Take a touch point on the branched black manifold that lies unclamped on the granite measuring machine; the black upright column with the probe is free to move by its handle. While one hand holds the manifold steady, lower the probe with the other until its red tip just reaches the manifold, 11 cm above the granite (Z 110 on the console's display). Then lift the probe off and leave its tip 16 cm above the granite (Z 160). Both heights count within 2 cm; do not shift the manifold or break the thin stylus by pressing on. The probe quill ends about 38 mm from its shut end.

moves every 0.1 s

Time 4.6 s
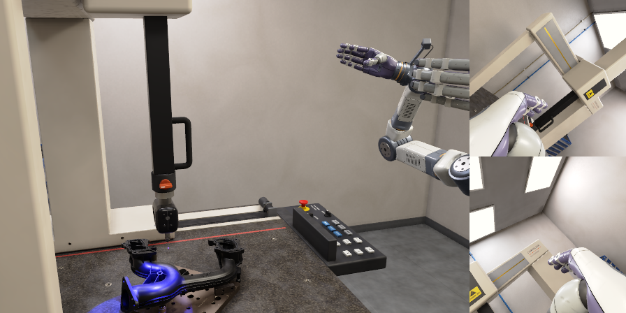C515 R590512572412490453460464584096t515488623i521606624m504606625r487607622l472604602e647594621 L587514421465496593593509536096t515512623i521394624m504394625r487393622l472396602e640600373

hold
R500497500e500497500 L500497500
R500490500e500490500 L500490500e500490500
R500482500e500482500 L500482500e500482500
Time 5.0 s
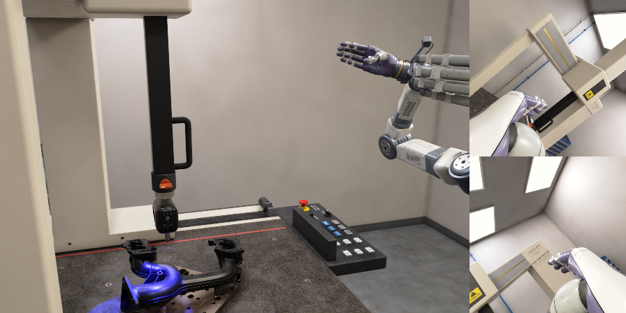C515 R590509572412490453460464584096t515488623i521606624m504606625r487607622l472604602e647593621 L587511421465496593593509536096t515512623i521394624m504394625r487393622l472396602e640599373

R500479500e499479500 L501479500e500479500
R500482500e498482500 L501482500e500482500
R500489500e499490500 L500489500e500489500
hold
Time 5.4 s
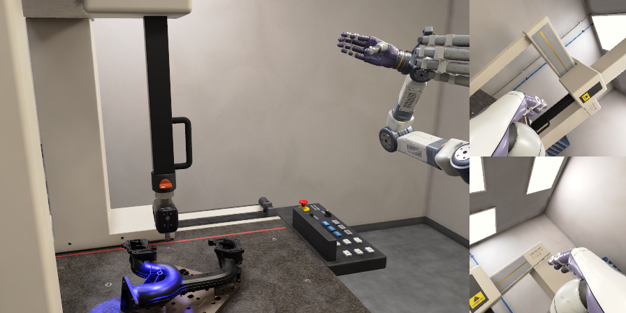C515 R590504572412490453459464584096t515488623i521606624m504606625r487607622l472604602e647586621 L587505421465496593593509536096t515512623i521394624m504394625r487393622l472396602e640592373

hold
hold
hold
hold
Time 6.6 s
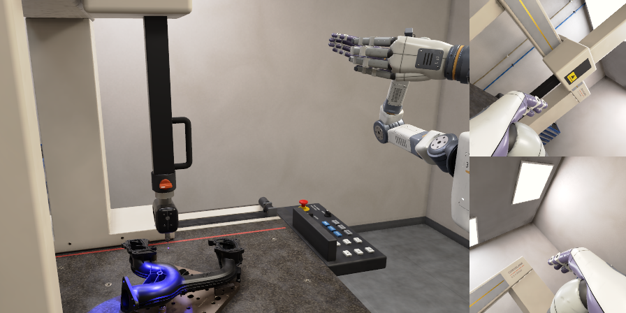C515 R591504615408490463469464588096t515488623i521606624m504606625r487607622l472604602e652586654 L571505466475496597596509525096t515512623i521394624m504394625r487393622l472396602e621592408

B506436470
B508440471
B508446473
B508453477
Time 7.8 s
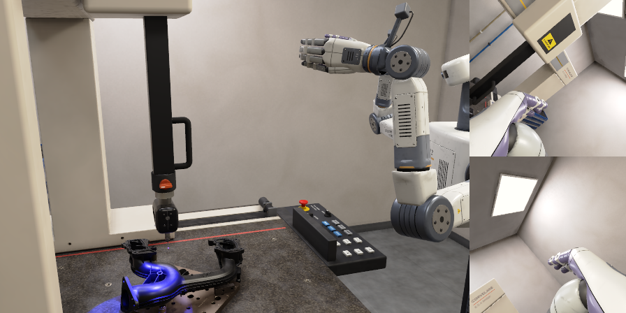C515 R593503659404490474479464591096t515488623i521606624m504606625r487607622l472604602e660586695 L557505513486496599599509514096t515512623i521394624m504394625r487393622l472396602e598592454

hold
hold
hold
hold
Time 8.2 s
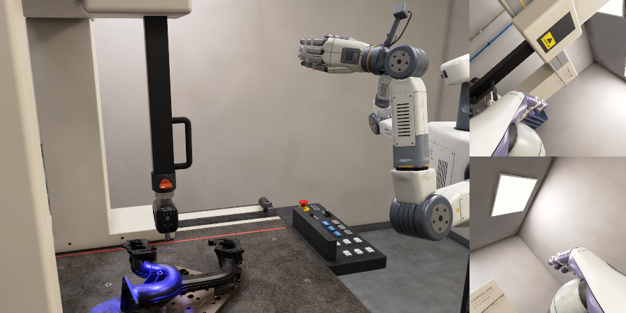C515 R593503660404490474479464591096t515488623i521606624m504606625r487607622l472604602e660586695 L557505513486496599599509514096t515512623i521394624m504394625r487393622l472396602e598592455

hold
hold
hold
hold
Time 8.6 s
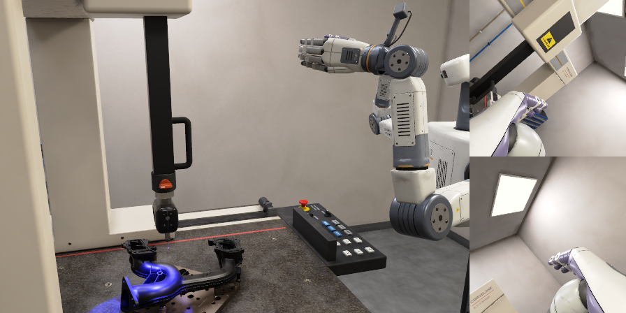C515 R593504660404490474479464591096t515488623i521606624m504606625r487607622l472604602e660586696 L557505514486496599599509514096t515512623i521394624m504394625r487393622l472396602e598592455

Re496501499
hold
hold
hold
hold
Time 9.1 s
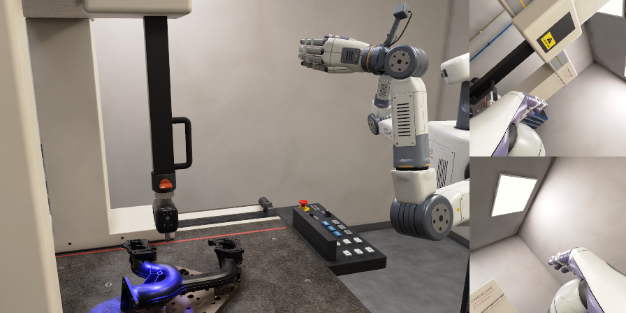C515 R593504660404490474479464591096t515488623i521606624m504606625r487607622l472604602e658586695 L557505514486496599599509514096t515512623i521394624m504394625r487393622l472396602e598591455

hold
hold
R492508492505500498500t500511501i500489501m500488500r500488500l500491504e444515490 L495503499499498499500t500489501i500511501m500512500r500512500l500509504e499500500
R484517482509500495500 L490507499498496498500e500501499
R474526468515499493500t500513501i500487500m500488500r500489500 L485510499498494497500t500487501i500513500m500512500r500511500
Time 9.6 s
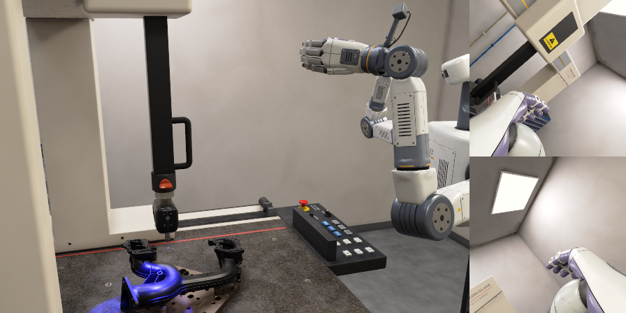C515 R591508658404494474478460589082t515498624i521595625m504596625r488596622l472596606e650590694 L555507514483498598598508517082t515502624i521405625m504405625r487404622l472404606e598592455

R467531458519499491500t500503500i500501500m500499500r500495500l500496502 L482512497498493497500t500488500i500511500m500512500r500512500l501507503
R469534460519499491500t500512501i500494501m500496500r500494500l501495503 L483512495497492497500t500488500i500512500m500512500r500512500l501514503
R474534462518499491500t500504500i500495500m500495500r500496500l501495503 L485512496497492497500t500488500i500512500m500512500r500512500
R475534463516499492500t500503500i500497500m500495500r500496500 L484512497497492497500t500496500i500502500m500501500r500506500l500507501
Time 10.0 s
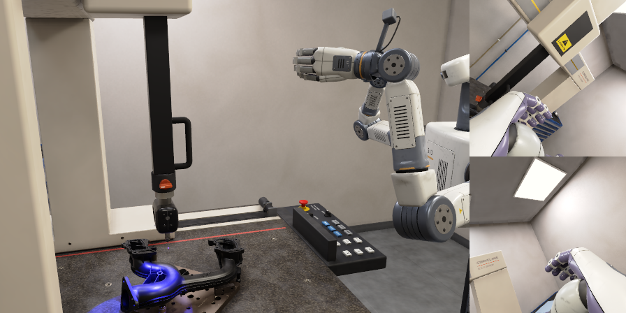C515 R580520644404510473472444578069t515507625i521589626m504591625r488590622l472592608e643591693 L548511512474501597597505526057t515490624i521418625m504417625r488416622l473416609e599592453

R473535462516499492500t500500499i500498499m500496500 L481514498497491496500t501484498i500508499m500504499r500506500l500504500
R470536461516499492500t500510500i500496500m500497500 L478515497496491496500t500497500i500503500m500504500
R472535460515499492500t501525498i500487500m500493500 L479515496496491496500t500498500l500502500
R475534460514499493500t500498500i500499500m500499500 L481514495497491497500t500492499i500505500m500503500
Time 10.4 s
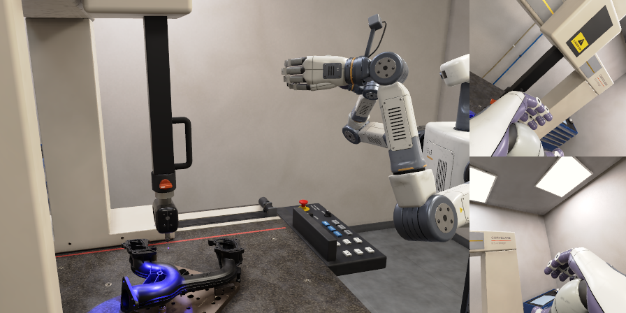C515 R569534629406526476465432565054t515516625i521584626m504586625r488588622l473590609e630593688 L540517511464507593593501536045t515482624i521423625m504422625r488422622l473420609e600592452

R476535460514499493500i500503500m500501500 L483513496497491497500t500502500i500499500m500501500
R475536460514499493500m500503500 L482513497497491497500i500499500
R475536460513499493500i500503500 L481513496497492496500
R475536460512499493500e467507474 L480514496497492496500e498500504
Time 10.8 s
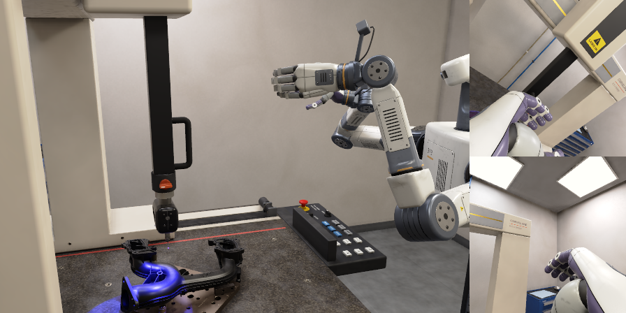C515 R559550612410539482457424549065t515507625i521587626m504587625r488588622l473590609e616596679 L532523509452514587588499548045t515483624i521423625m504423625r488422622l473420609e600592452

R476536460512500494500e469507473 L481514496497491496500e497500505
R477536460512500494500e471508473 L481514497496491497500
R478537459511499494500e472509469 L481514497496491497500
R477537459510499494500e474510469 L481514497496491496500
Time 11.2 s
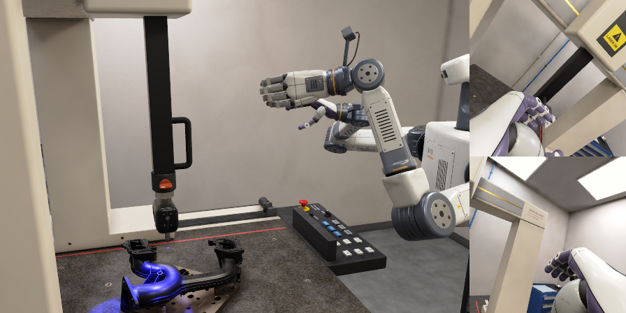C515 R550564596413549488451421537066t515506624i521587626m504587625r488588622l473590609e605599668 L524529507443520580581498558046t515484624i521423625m504423625r488422622l473420609e599592454

R477538459510500495500e476510470 L481514497497491496500
R477538459510500495500e478511469 L481513497497492496500
R478538459509499496500 L481513497497492497500
R479538460508499496500 L481513497497491497500
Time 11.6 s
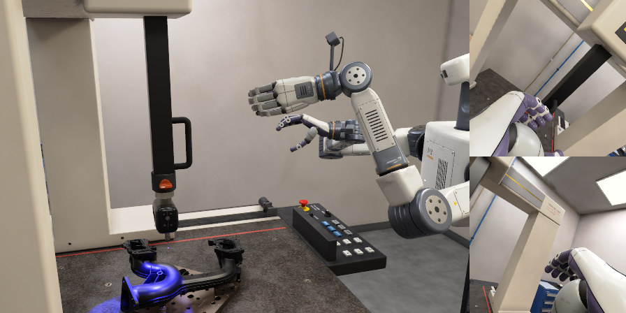C515 R541579580417555495446420527066t515506624i521587626m504587625r488588622l473590609e596603655 L516534506436526572574496567046t515484624i521423625m504423625r488422622l473420609e598591455

R479539461508500496500 L481514497497491496500
R479539461508500496500e486512468 L480514498497491496500
R479539461507499496500e488510468 L480514498496491496500
R479539461506499497500e490512468 L480514498496491497500
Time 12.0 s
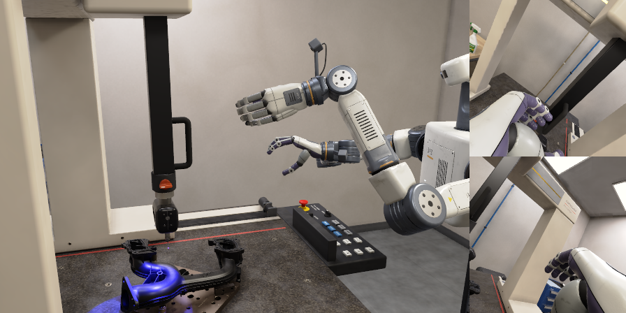C515 R533595565420560500441421518066t515506624i521587626m504587625r488588622l473590609e590609643 L508540504429533562565496576046t515484624i521423625m504423625r488422622l473420609e596590458

R480540461506500497500e491512466 L481513498497491497500
R480540462505500497500e493512466 L481513499497492497500e497493507
R480541462505499497500e495513466 L480513499497492496500e498487504
R479543464504499498500e497514467 L480514499497491496500e499484503
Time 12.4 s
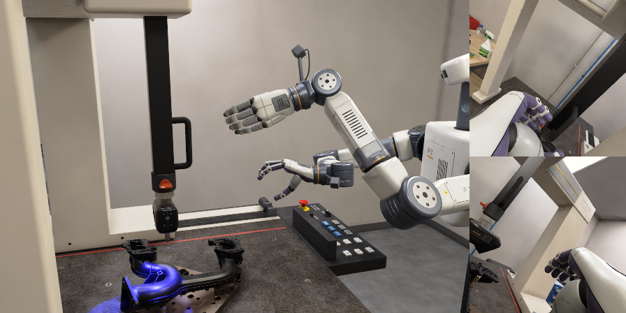C515 R526609552422562504439422513066t515506624i521587626m504587625r488588622l473590609e587613629 L501545503425538554558496582046t515484624i521423625m504423625r488422622l473420609e595587461

R480543465504500498500e498514466 L480514499497491496500e498483504
R480543466503500499500e500514466 L480513500496491497500e498483506
R480545467503500499500e502514465 L481512501496492497500e498483509
R479546470502499499500e504514466 L482511502497493497500e498483511
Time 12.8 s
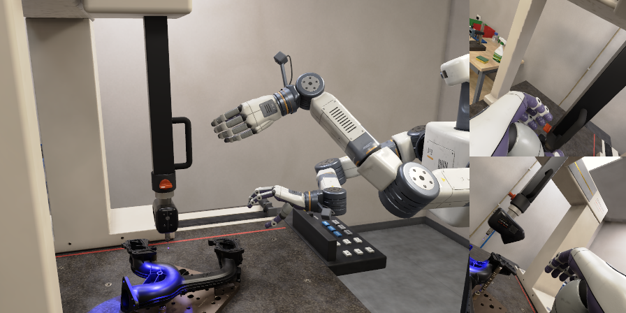C515 R518626539423563508437423509066t515506624i521587626m504587625r488588622l473590609e587619615 L493550503421544543547498588046t515484624i521423625m504423625r488422622l473420609e594580463

R479547473e506514467 L484511502498493497500e499483512
R480544478501500499500 L485510503498493497500e498485512
R482542483 L486509504498494498500e498484512
R484536490 L487507504498495498500e498486513
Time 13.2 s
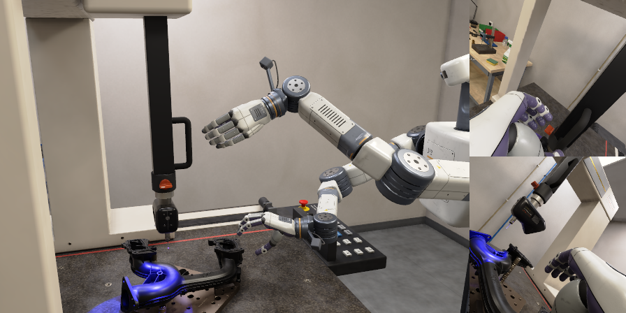C515 R510645529424564509436423507066t515506624i521587626m504587625r488588622l473590609e589624603 L486555504419548534539499592046t515484624i521423625m504423625r488422622l473420609e593574468

R487530496e504504487 L490506503498496498500e498489512
R492518499 L494504502
R497507500
L500500500500499500500
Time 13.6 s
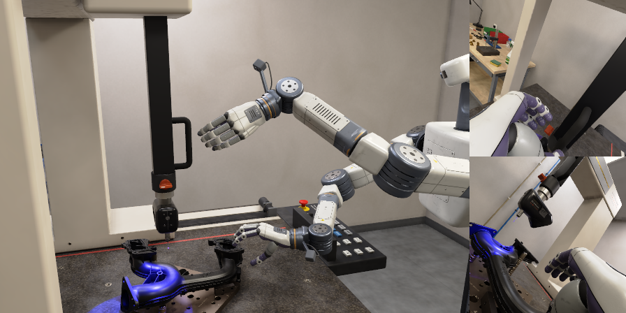C515 R507651529424564509436423508066t515506624i521587626m504587625r488588622l473590609e590625599 L484556504419550531536500593046t515484624i521423625m504423625r488422622l473420609e592571471

hold
L500500500
R495509501t500505500i500496500m500495500r500495500l500494500 L493504502t500495500i500505500m500505500r500505500l500505500e499497504
R486525501 L481511505e497494514
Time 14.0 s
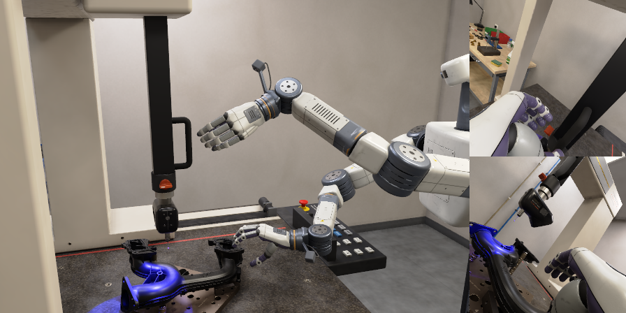C515 R507652529424564509436423508064t515507625i521587626m504586625r488587622l473588609e591625599 L483556504419550531535500594044t515483624i521424625m504424625r488423622l473421609e592571472

R479536501500499500500i500496500m500495500r500495500l500495500 L472516507i500505500m500505500r500505500l500505500e494496523
R476537502t500504500i500496500m500496500r500496500l500498500 L469519509t500496500i500505500m500505500r500505500l500505500e491498531
R478529502t500505500i500498500m500498500 L473517509t500496500m500504500e493497530
R484520501t501517498i500492499m500495499 L480513507499499500500l500503500e497496526
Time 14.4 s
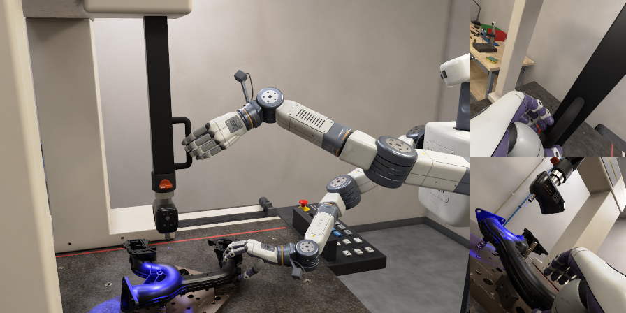C515 R497666529424564508436423507052t515514624i521581626m504580625r488581622l473583609e594628591 L471564508419550531535500594031t515477624i521431625m504431625r488430622l473428609e590570482

R491511500t500505500i500497500m500498500 L489506504i500502500
R496504500t500498500i500499500m500501500 Lt500490498i500506499m500503499
Rt499494500i500503500m500502500 Lt500497500i500502500m500501500
Rt499495500 Lt500501500i500499500
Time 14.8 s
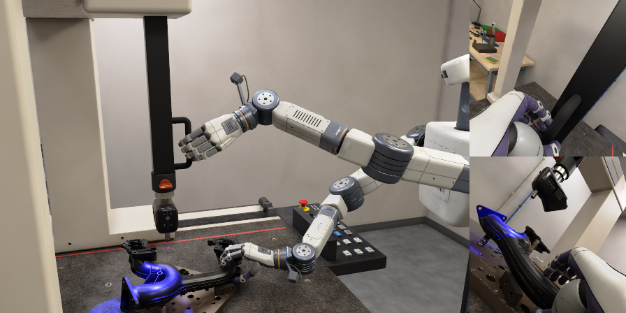C515 R496668529424564508436423507050t515514624i521579625m504580625r488581622l473583609e595628587 L470564508419550530534500594022t515471624i521435625m504433625r488431622l473429609e589569487

Rt500498500 Lm500499501
Rt500506500i500494500m500494500r500494500l500494500 Lt500498500i500504500m500504500r500505500l500505500
Rt500512500i500488500m500488500r500488500l500488500 L500500500i500504500m500505500
Rt500512500i500488500m500488500r500488500l500488500 Li500504500m500505500r500505500l500505500
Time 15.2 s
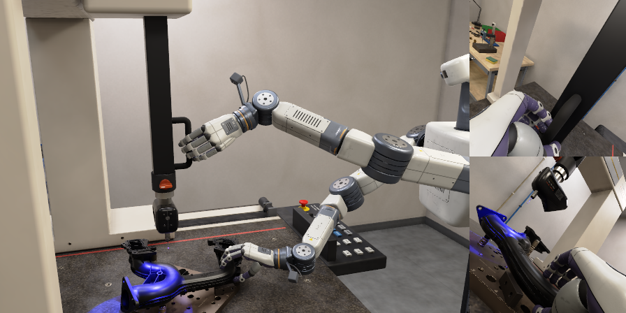C515 R496668529424564508436423507040t515518625i521575626m504573625r488572622l473574609e595628587 L470564508419550529534501594019t516471624i521437625m504436625r488435622l472433609e589569487

Rt500502500i500499500m500501500r500496500l500497500 Lt499497500i500504500m500505500r500505500l500505500
Rt501508498i500497499m500503499 Li500504500m500505500r500505500l500505500
R500501500t501509498 Lt500498501i500504500m500505500r500505500l500505500
Rt501513498i500491499m500496500r500497500l500497500 Lt500497500i500505500m500505500r500505500l500505500
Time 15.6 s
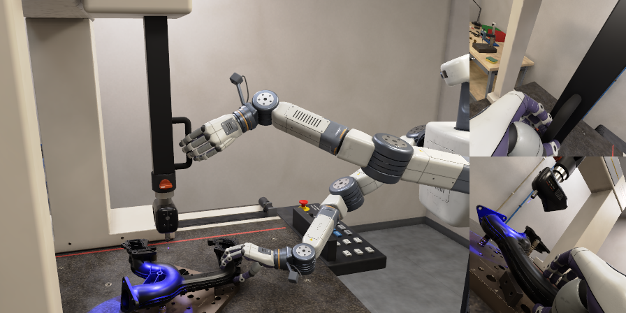C515 R496668529424564508436423507041t515520624i521576626m504575625r488571622l473573609e595628587 L470564508419550529534500594013t515469624i521441625m504441626r488441622l472439609e589569487

Rt500513498i500490499m500495500 Lt500496500m500501500r500505500l500505500
Rt500514497i500489498m500495499r500497499 Lt500499500i500505500m500500499r500506500l500505500
Rt500516497i500489498r500497499 Li500505500r500506500l500506500
Rt500517497 Li500505500r500501500
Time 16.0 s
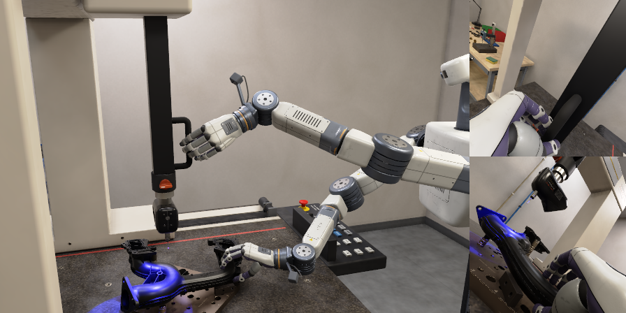C515 R496668529423564508437423507039t515520624i521575625m504572625r487569622l473570609e595628587 L470564508419550529534501594010t515469625i521446626m504441625r487446623l472446609e589569487

Rt500518496i499489498 Lt500492498i500502499m500502499r500502499l501502500
R500500500500500499500t501520496i499488498 Lt501483495i499505497m500504499r500503499
Lt502476491i499509495m500506498r501504498
Rt501522495i500487497m500495499 Lt502476491i499511495m500507497
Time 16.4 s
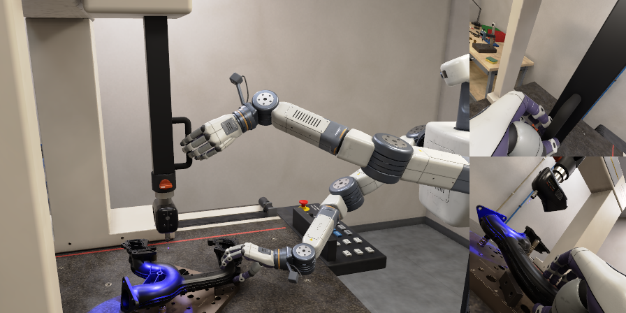C515 R496668529424564508436423507038t515520624i521575626m504572625r487569622l473570609e595628587 L470564508419550529534501594007t515466624i521446625m504442625r487446622l473447609e589569487

Lr501505498
Rt501524494i500485497 Lt502478492m501507497r501504498
hold
hold
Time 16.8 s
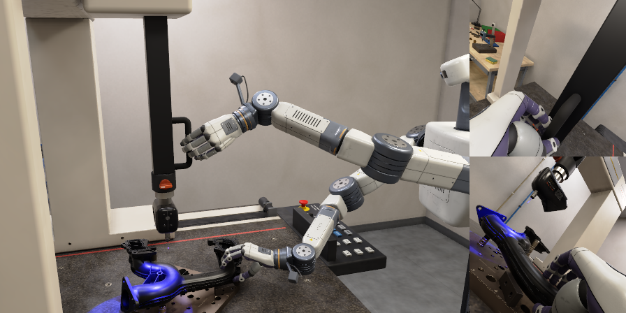C515 R496668529423564508437423507038t516520624i521574625m504572625r487569622l473570609e595628587 L469565508419551529535501594006t515466624i521447625m505442625r488446622l473447609e589569487

hold
hold
L501499499
hold
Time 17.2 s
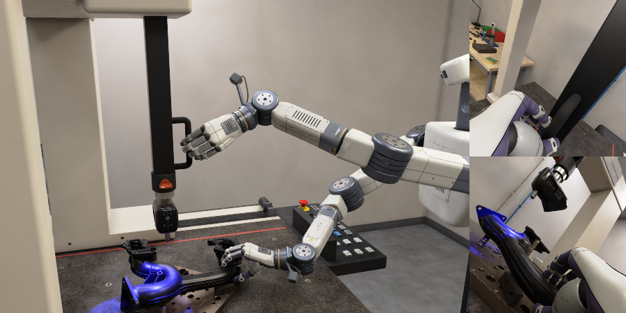C515 R496668529423564508437423507038t515520624i521574625m504572625r487569622l473570609e595628587 L469565508419551529535501594006t516466624i521447625m505442625r488446622l473447609e589569487

hold
L501507499
L501516499e502503489
L501530499
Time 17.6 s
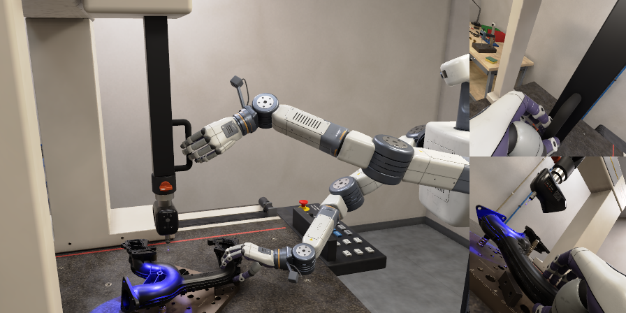C515 R496668529423564508437423507038t515520624i521574625m504572625r487569622l473570609e595628587 L470567508419550529535501594006t516465624i521447625m505442625r488446622l473447609e589569485

Rt500524494 L501539499
L500542499
L500539499
L501530499t500478492i499510496m500508497r500503499
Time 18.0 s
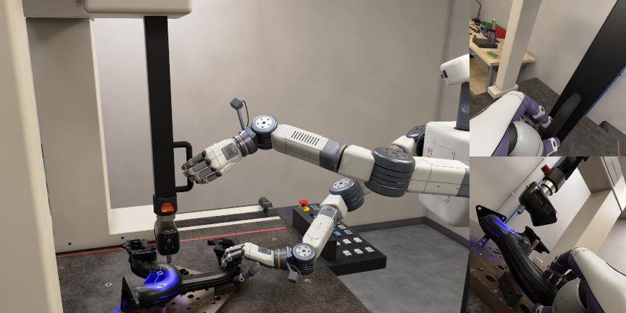C515 R496668529423564508437423507038t515520624i521574625m504572625r487569622l473570609e595628587 L470582508419550529535501594006t516465624i521447625m505442625r488446621l473447609e589575480

L501522499
L501514499501500500500
L501511499
hold
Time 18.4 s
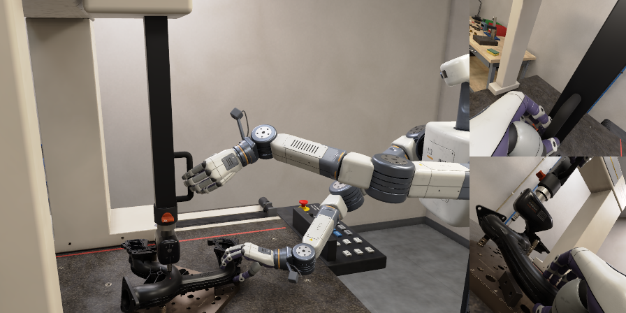C515 R496668529423564508437423507038t515520624i521574625m504572625r487569622l473570609e595628587 L470587508419550530535501594006t516465624i520447625m505442625r487446622l473447609e589578479

hold
hold
L501493499
L501485499
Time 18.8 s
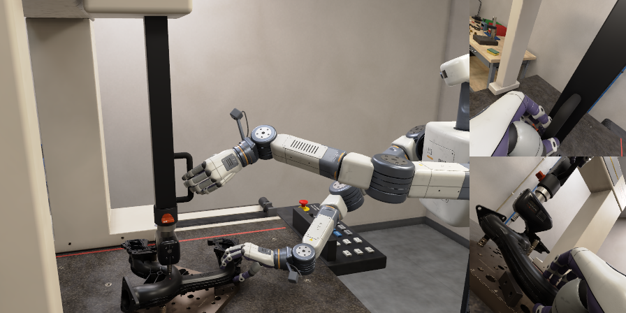C515 R496668529423564508437423507038t515520624i521574625m504572625r487569622l473570609e595628587 L470587508419551530535500594006t515466624i520447625m505442625r487446622l473447609e589579479

L501474499
L501467500
L501470500
L501478500
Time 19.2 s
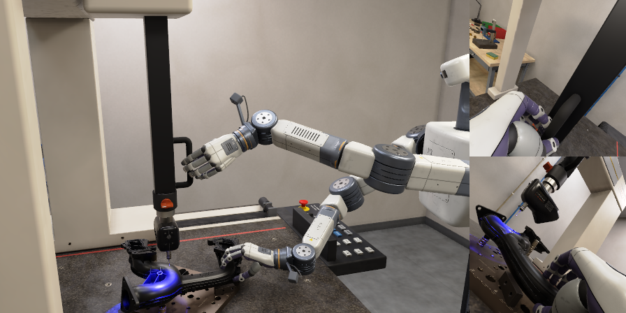C515 R496668529423564508437423507038t515520624i521574625m504572625r487569622l473570609e595628587 L470576508419550530535501594006t515466624i520447625m505442625r487446622l473447609e589574481

L501489499
hold
hold
Rt499524494
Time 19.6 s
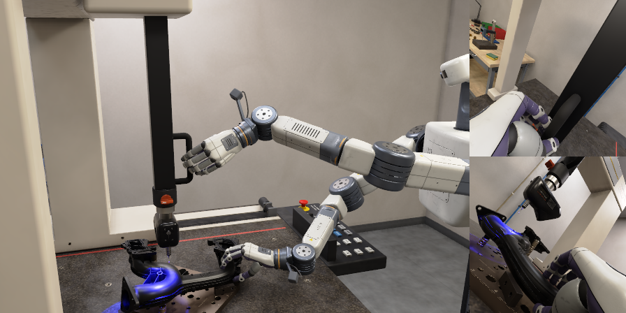C515 R496668529423564508437423507038t515520624i521574625m504572625r487569622l473570609e595628587 L470574508419550530535500594006t515466624i520447625m505442625r487445622l473447609e589572482

hold
R501499500t499512498i500493499m500497500r500499500 L502499499t500489496i500505498m500504498r500502499
R501498500t501500500i500499500m500499500r500499500 L503498499t499500500i500501500m500501500r500501500
R502496500t500498500i500502500m500502500r500502500l500502500 L504497498t500502500i500498500m500498500r500498500l500498500
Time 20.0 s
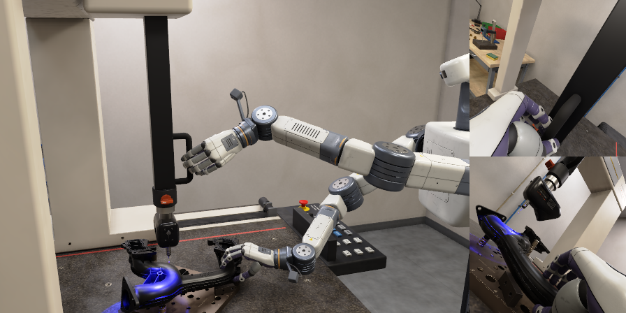C515 R496668529424564508436423507040t515518625i521575625m504572625r487569622l473570609e595628587 L470574508419550530534500594008t515468625i520446625m505442626r487445622l473447609e589572482

R503495499t500496500i500504500m500504500r500505500l500505500 L506496498t500503500i500496500m500496500r500495500l500495500
R505493499t500491500i500511500m500511500r500515500l500516500 L507496498t500508499i500486500m500490499r500488500l499486500
R506492500t500482499i500516500m500518500r500517501l500520499 L509495498t500521499i500475499m500483500r500478500l500479501
R509487499r500515500 L513492496i500476499m500485500l499481501
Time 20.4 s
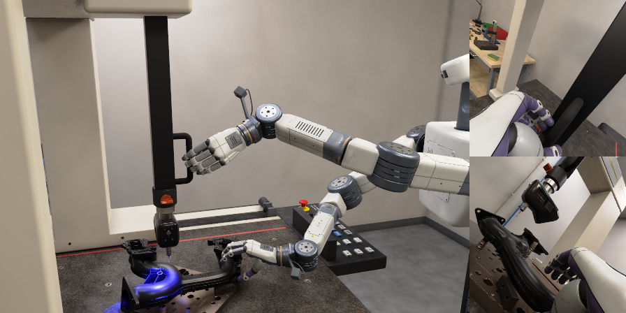C515 R498665529424564508436423507068t515505625i521588626m504587625r487585623l472589609e594628590 L473572507419550530534500594039t515482624i521427625m505428625r487429622l472429610e590572479

R514479498t500492500i500506500r500510499 L520488493t500510500i500487500m500489500r500487500l500487500
R521469497t500499500l500503499 L529482489t500501500i500498501l500492499
R527460497t500502500e490490524 L537477486
R528459497e491488520 L539475485t500498500
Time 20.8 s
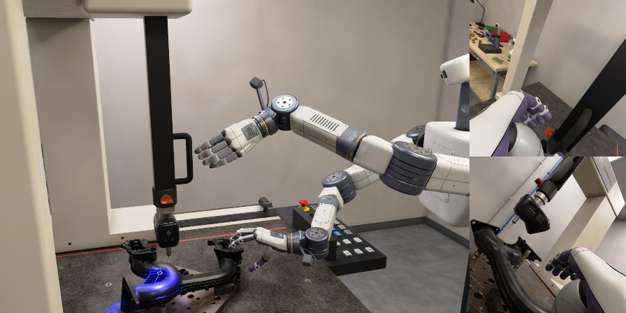C515 R505655528424564508436424507076t515501624i521592626m504592625r487592621l472593608e591626597 L482567504419550529534500594051t515487624i520420626m505421625r487420622l472419610e594569468

R525464497e493489515 L534479487
R517476498 L523485492
R508488499 L511494496
L502499500
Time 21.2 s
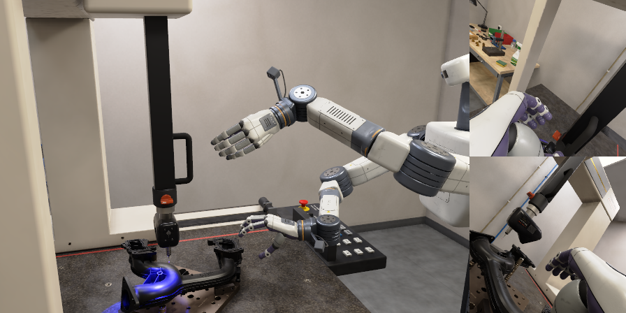C515 R512644527424564508436423507075t515502624i521592626m504592625r487592621l472594608e589623602 L492560500419550530534500594050t515486624i520421626m505421625r487420622l472418610e599567459

hold
hold
hold
hold
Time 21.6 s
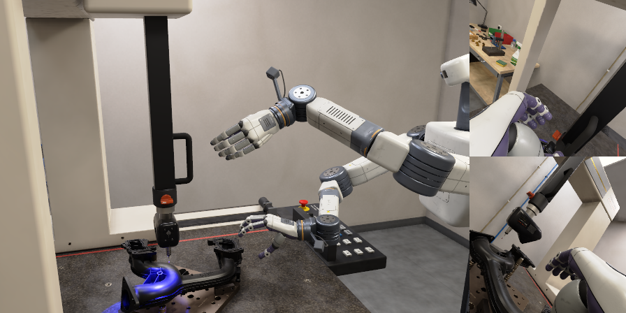C515 R512644528424564508436423507075t515502624i521592626m504592625r487592621l472594608e589623602 L492560500419550530534500594050t515486624i520421626m505421625r487420622l472418610e599567459

hold
hold
hold
hold
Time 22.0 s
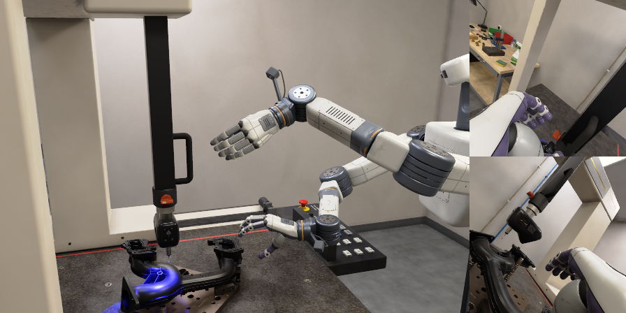C515 R512644528424564508436423507075t515502624i521592626m504592625r487592621l472594608e589623602 L492561500419550530535500594050t515486624i520421626m505421625r487420622l472418610e599567459

hold
hold
hold
hold
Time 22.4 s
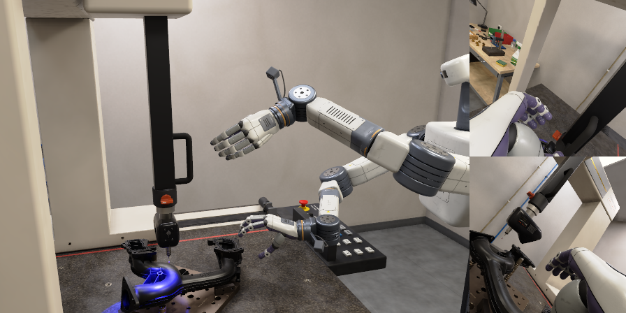C515 R512644527424564508436423507075t515502624i521592626m504592625r487592621l472594608e589623602 L492560500419550530534500594050t515486624i520421626m505421625r487420622l472418610e599567459

done
